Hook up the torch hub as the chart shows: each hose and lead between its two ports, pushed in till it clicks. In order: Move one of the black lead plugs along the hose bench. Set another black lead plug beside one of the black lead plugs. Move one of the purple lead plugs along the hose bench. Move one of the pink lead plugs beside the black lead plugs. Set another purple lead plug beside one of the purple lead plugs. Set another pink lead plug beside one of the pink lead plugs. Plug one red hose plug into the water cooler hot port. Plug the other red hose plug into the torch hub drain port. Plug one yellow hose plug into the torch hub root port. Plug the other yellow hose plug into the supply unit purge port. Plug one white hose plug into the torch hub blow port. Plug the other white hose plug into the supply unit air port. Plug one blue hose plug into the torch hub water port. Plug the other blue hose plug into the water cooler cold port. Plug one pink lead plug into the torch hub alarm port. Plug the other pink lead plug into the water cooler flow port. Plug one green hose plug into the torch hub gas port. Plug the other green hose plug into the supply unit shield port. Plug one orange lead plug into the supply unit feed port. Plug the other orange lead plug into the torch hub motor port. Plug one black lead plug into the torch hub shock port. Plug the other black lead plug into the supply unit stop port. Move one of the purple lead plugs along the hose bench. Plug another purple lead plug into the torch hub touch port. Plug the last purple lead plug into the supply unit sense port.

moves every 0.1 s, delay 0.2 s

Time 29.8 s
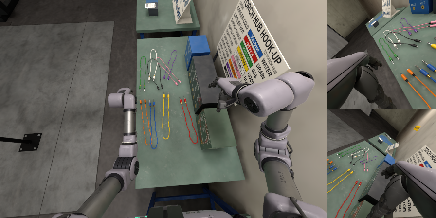C569 R553613312500600501492499600096t515488623i526605624m505606625r484606622l460602603e602623257 L441683343500600500507500400096t515512623i526395624m505394625r484394622l460398603e457643241 E496569

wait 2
Lr501511501l500502501
Lr504542494l505524507
Lr505563467l511553495
Lr503551447l512560467
Lr501523457l507539454
Lr500504479l502511466
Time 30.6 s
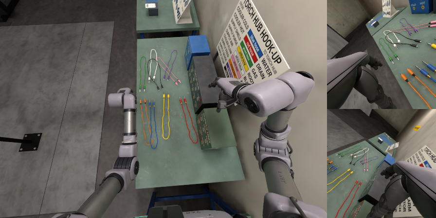C569 R553613312500600501492499600096t515488623i526605624m505606625r484606622l460602603e602623257 L441683343500600500507500400096t515512623i526395624m505394625r489450603l469439606e457643241 E496569

Lr500501493l499499485
Lr500500495l500499494
Lr500499496l500500496
Rr501490501l500498501
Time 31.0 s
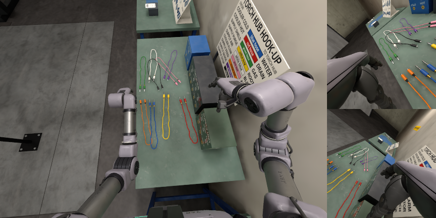C569 R553613312500600501492499600096t515488623i526605624m505606625r484606622l460602603e602623257 L441683343500600500507500400096t515512623i526395624m505394625r489461568l473462562e457643241 E496569

Rr504458494l505476507
Rr505437467l511447495
Rr504449447l512440467
Rr501477457l507461453
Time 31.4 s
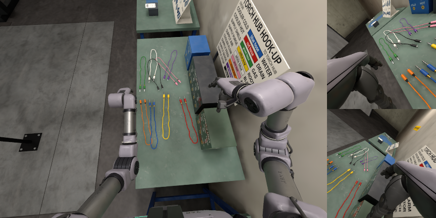C569 R553613312500600501492499600096t515488623i526605624m505606625r486577620l463587609e602623257 L441683343500600500507500400096t515512623i526395624m505394625r489460566l473463560e457643241 E496569

Rr500496479l502489466
Rr500499493l499501485
Rr500500495l500501494
L499497497500500498500t500497501i500503501m500504500
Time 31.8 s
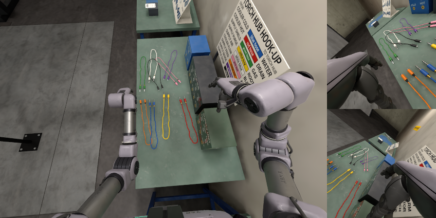C569 R553613312500600501492499600096t515488623i526605624m505606625r489539570l473537564e602623257 L441683343500600500507500400096t515512623i526395624m505394625r489460566l473463560e457643241 E496569

L498493492499501496500t500493501i499507501m500507500
L495487484498502492500t500490501i499510501m500510500
L492481476498503488500t500489501i499510500m500511500
L491476471497503485500t500490500i499510500m500511500
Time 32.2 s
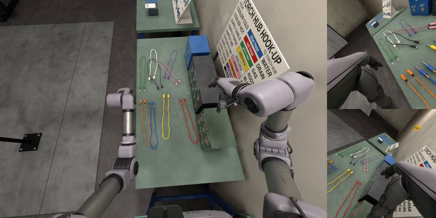C569 R553613312500600501492499600096t515488623i526605624m505606625r489540567l473537560e602623257 L440680340506600499506498400089t515505624i525402626m505401625r489460566l473463560e455644239 E496569

L491474469496504484500t500489500i499510500m500511500
L491473469496504483500t500489500i499510500m500511500
L491473469496504483500t500489500i499510500m500511500
L491474469496505484500t500489500i499511500m500511500
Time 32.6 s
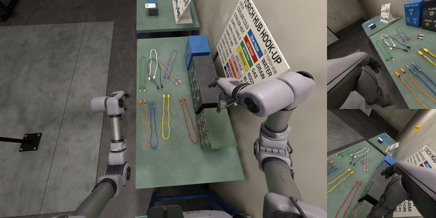C569 R553613312500600501492499600096t515488623i526605624m505606625r489540567l473537560e602623257 L438670329525597495501494400066t515494625i524413626m505413625r489460566l473463560e441647231 E496569

L491473469496505483500t500490500i499511500m500511500
L491475469495505483500t500491500i499511500m500511500
L491475469495506483500t500491500i499506500m500505500
L492475470495506484500t500495500i499506500m500505500
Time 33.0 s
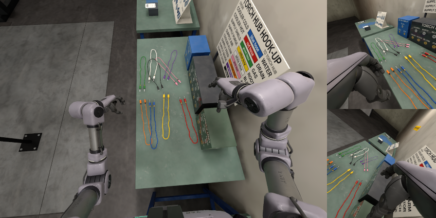C569 R553613312499600500492499600096t515488623i526605624m505606625r489540567l473537560e602623257 L435659316545588488493490401039t515481625i523427626m505427625r489460566l473463560e417645221 E496569

L493477473495505485500t500496500m500504500
L495482479496503488500t500499499i500503499m500501499
L496488486498502492500t501490497i500505498m500505498r500500499l500500498
L498494492499502495500t500498500i500500499m500501500r500500501l500499500
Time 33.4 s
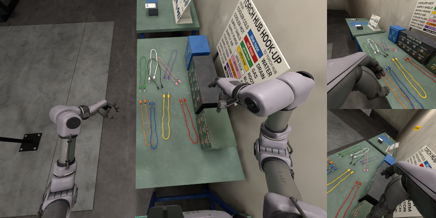C569 R553613312499600500492499600096t515488623i526605624m505606625r489540567l473537560e602623257 L433649303561576478483486402025t515474625i522434626m505434625r489460566l473463560e391633211 E496569

Li500499501r500500501
Ll500500501
L500500500
Lr500500499
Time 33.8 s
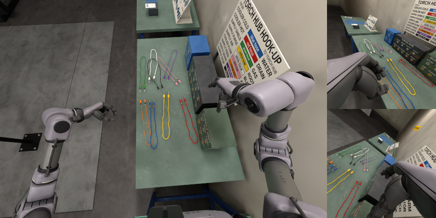C569 R553613312500600501492499600096t515488623i526605624m505606625r489540567l473537560e602623257 L432646300565572476480486403022t515472624i522434626m505435625r489460567l473462560e386629209 E496569

B500502498
B502506493
B504511486
B506517479
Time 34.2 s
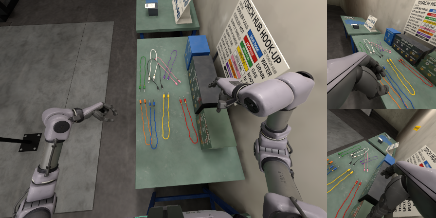C569 R553613311500600500492500600096t515488623i526605624m505606625r489540567l473537560e602623258 L432646300565572476480486403022t515472625i522435626m505435625r489460566l473462560e387629208 E496569

B507523473
B509528466
B512534459
B514539453
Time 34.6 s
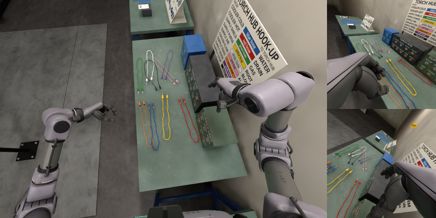C569 R553613311500600501492499600096t515488623i526605624m505606625r489540567l473537560e603623258 L432646300565572476480486403022t515472625i522435626m505435625r489460566l473462560e388629206 E496569

B516543448
B517547442
B519551437
B521555433
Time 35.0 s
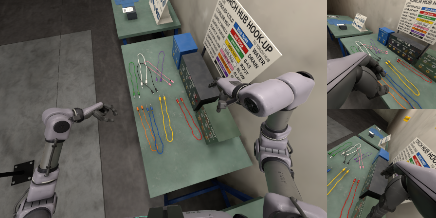C569 R553613311499600501492499600096t515488623i526605624m505606625r489540567l473537560e602623257 L432646300565572476480486403022t515472625i522435626m505435625r489460566l473462560e386629209 E496569

B522558429
B523562424
B525565420
B526567418
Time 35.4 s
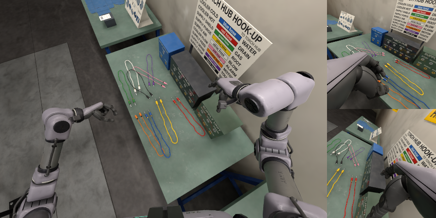C569 R553613311499600501492499600096t515488623i526605624m505606625r489540567l473537560e604623259 L432647300565572476480486403022t515472625i522435626m505435625r489460566l473462560e390629205 E496569

B527567417
B527568416
B528570413
B528570414
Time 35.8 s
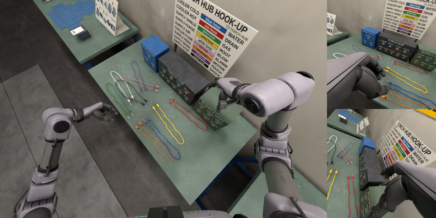C569 R553613312499600501492499600096t515488623i526605624m505606625r489540567l473537560e604623259 L432646300565572476480486403022t515472625i522435626m505435625r489460566l473462560e390629204 E496569

B528571413
B528570413
B527567416
B526566419
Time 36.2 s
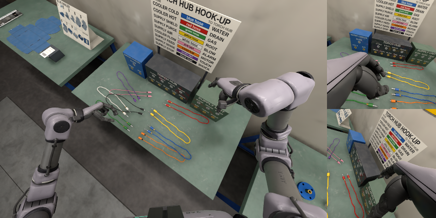C569 R553613311499600501492499600096t515488623i526605624m505606625r489540567l473537560e604623259 L432646300565572476480486403022t515472625i522435626m505435625r489460566l473462560e390629204 E496569

B525565421
B524563423
B523561425
B521557430
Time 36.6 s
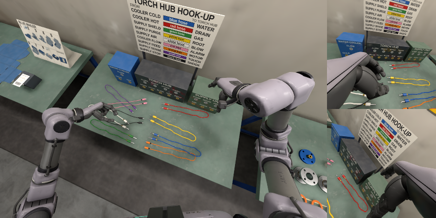C569 R553613311499600501492499600096t515488623i526605624m505606625r489540567l473537560e602623257 L432646300565572476480486403022t515472625i522435626m505435625r489460566l473462560e386629209 E496569

B520552435
B519549439
B516545445
B515542449
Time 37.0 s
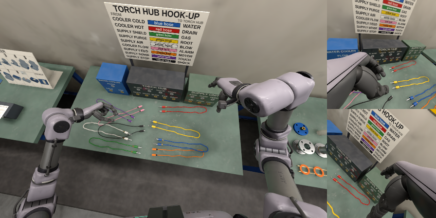C569 R553613312499600501492499600096t515488623i526605624m505606625r489540567l473537560e602623257 L432646300565572476480486403022t515472625i522435626m505435625r489460566l473462560e386629209 E496569

B513536456
B511531462
B508526468
B506521475
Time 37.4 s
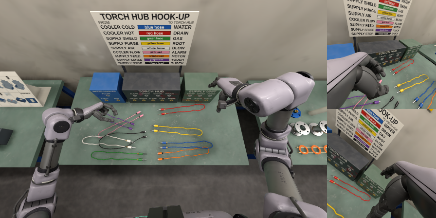C569 R553613312499600501492499600096t515488623i526605624m505606625r489540567l473537560e603623258 L432646300565572476480486403022t515472625i522435626m505435625r489460566l473462560e388629207 E496569

B505515482
B503509489
hold
hold
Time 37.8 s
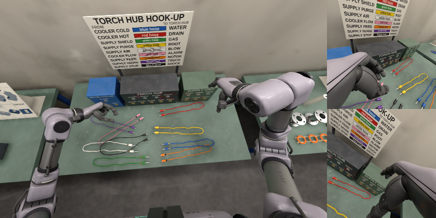C569 R553613312500600501492499600096t515488623i526605624m505606625r489540567l473537560e602623257 L432646300565572476480486403022t515472625i522435626m505435625r489460566l473462560e386629208 E496569

L500500500
hold
hold
hold
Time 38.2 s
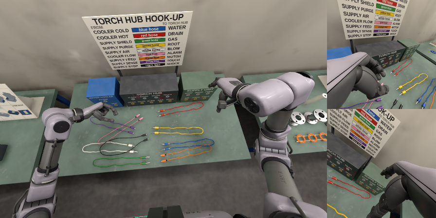C569 R553613312500600501492499600096t515488623i526605624m505606625r489540567l473537560e602623257 L432646300565572476480486403022t515472625i522435626m505435625r489460566l473462560e386629209 E496569

E501498
E509490
E517481
E518479
hold
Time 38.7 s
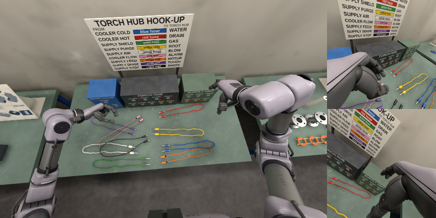C566 R556613308500600501496499600096t515488623i526605624m505606625r489540566l473537560e603624252 L435647302564572474476486404022t515472625i522435626m505435625r489460566l473462560e385629212 E498566

hold
hold
hold
hold
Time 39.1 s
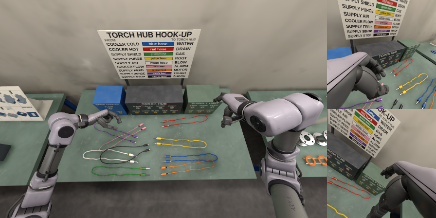C564 R558614306500600501500499600096t515488623i526605624m505606625r489540567l473537560e603624248 L437647303563572472473486405022t515472625i522435626m505435625r489460566l473462560e384630215 E500564

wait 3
R499500500500500501500
R496501499500499503500
R493502498500499505500
R490502497500499508500
R487502496500498510500
R485502494499498513500
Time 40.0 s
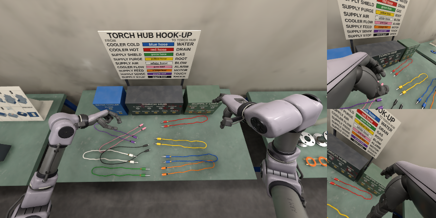C564 R555614305493600501498499600096t515488623i526605624m505606625r489540567l473537560e604624246 L437647303563572472473486405022t515472625i522435626m505435625r489460566l473462560e384630215 E500564

R482502492498498516500
R479500489496499519500
R477497487495499522500
R475494485493500525500
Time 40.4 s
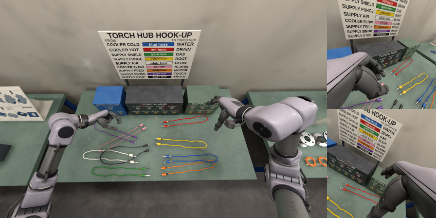C564 R548615302475597498496501600096t515488623i526605624m505606625r489540566l473537560e607625242 L437647303563572472473486405022t515472625i522435626m505435625r489460566l473462560e384630215 E500564

R475490482491501528500
R475485481488502532500
R477479480484503534500
R480472481480505537500
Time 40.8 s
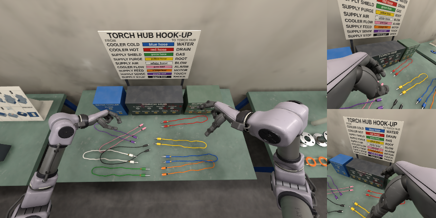C564 R536611295441580488494510599096t515488623i526605624m505606625r489540566l473537560e612624234 L437647303563572472473486405022t515472625i522435626m505435625r489460566l473462560e384630215 E500564

R485465484476506539500
R492459489471508542500
R500455497467510544500
R510455507463512545500
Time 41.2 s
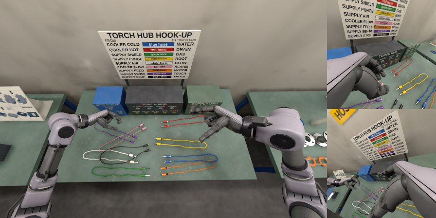C564 R527594286406524476488540591096t515488623i526605624m505606625r489540566l473537560e618621225 L437647303563572472473486405022t515472625i522435626m505435625r489460566l473462560e384630215 E500564

R521457517459514545500
R531462527455515547500
R538472534450513550500
R542485535446508555500
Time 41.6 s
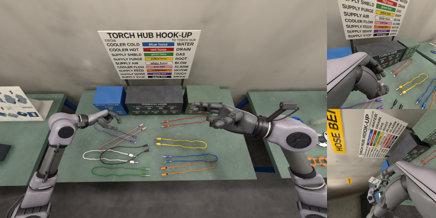C564 R535573293411454503465571561096t515488623i526605624m505606625r489540566l473537560e624615216 L437647303563572472473486405022t515472625i522435626m505435625r489460566l473462560e384630215 E500564

R545499534445502559500
R547515533444498562500
R547531532445495564500
R545546529446494566500
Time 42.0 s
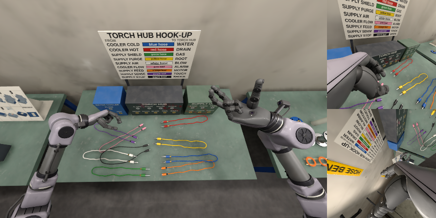C564 R556570310467428561412547509096t515488623i526605624m505606625r489540566l473537560e619622208 L437647303563572472473486405022t515472625i522435626m505435625r489460566l473462560e384630215 E500564

R541560523447493567500
R534572516448491569500
R524579509452491569500
R513580504455492567500
